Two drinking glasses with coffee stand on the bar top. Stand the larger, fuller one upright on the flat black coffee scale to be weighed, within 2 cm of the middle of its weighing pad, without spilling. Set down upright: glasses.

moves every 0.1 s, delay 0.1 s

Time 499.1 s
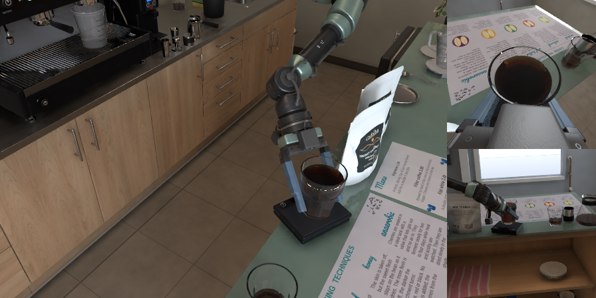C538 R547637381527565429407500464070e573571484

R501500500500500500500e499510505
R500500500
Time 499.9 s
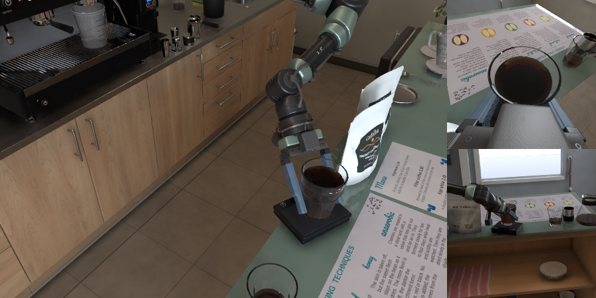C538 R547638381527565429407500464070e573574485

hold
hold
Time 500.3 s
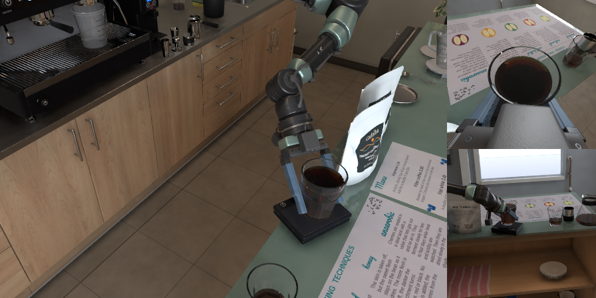C538 R547638381527565429407500464070e573574485

hold
hold
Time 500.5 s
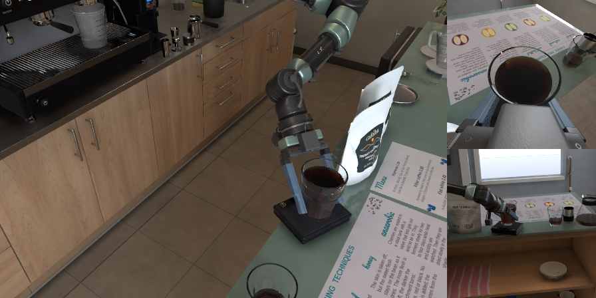C538 R547638381527565429407500464070e573574485

R500500501500502500500e499506505
R499502500500504500500e499510509
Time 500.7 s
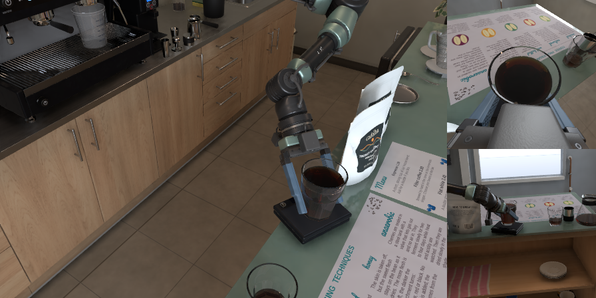C538 R547638381526565429406500466070e572575486

R499503500500505500500e499508509
R499502501499504500500
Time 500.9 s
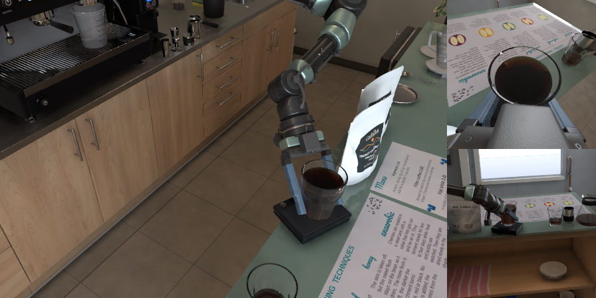C538 R547639381523565428405500469070e572577488

R499501501499502500500
hold
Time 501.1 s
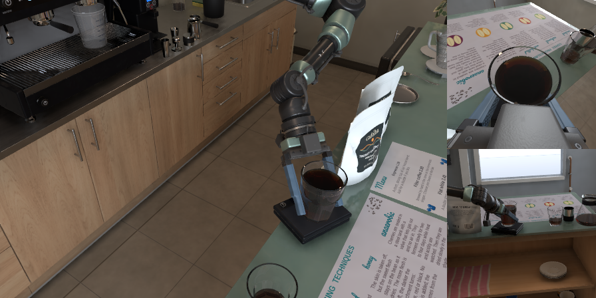C538 R547639381522564427404500471070e572578489

hold
hold
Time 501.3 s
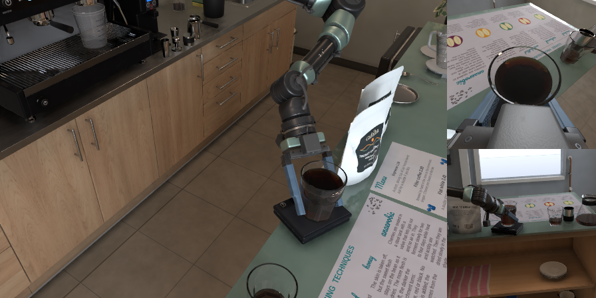C538 R547639381522564427404500471070e572578489

hold
R500500500500500500510
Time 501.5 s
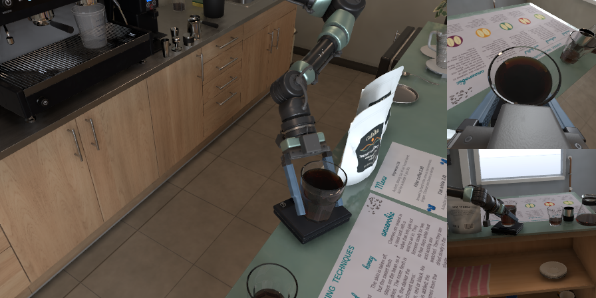C538 R547639381522564427404500471070e572578489

hold
hold
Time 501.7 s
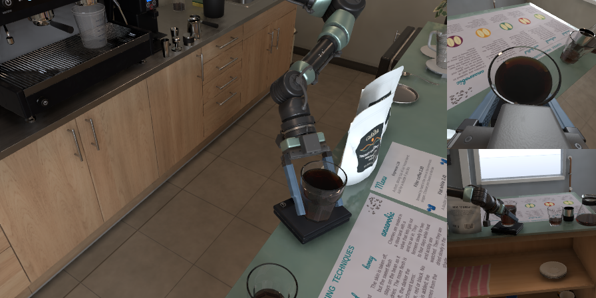C538 R547639381522564427404500471077e572578489

hold
R499499504
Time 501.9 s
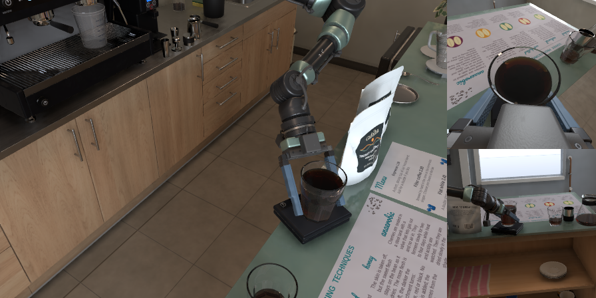C538 R547639381522564427404500471080e572578489

R497495509
R495488516501500500500
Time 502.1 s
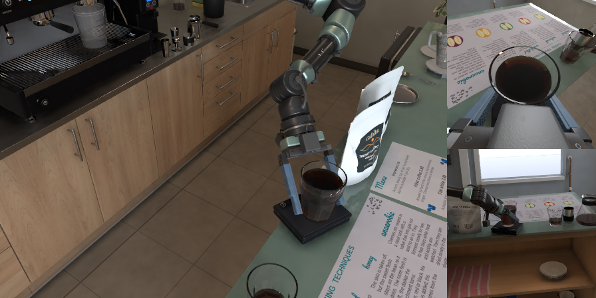C538 R547639382522564427404500471080e572577489

R493482524502500501500
R492476529505500502500
